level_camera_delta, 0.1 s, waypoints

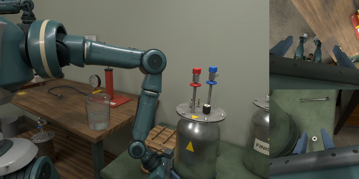R 160 508 484, 73 65 -23, -29 -2 -96, 37. L -548 56 982, 0 100 0, 99 0 11, 110. Base. Camera 1231, 0 29 96, 100 0 0

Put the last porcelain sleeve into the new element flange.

R502505499501496499500 L500501500 B500500500
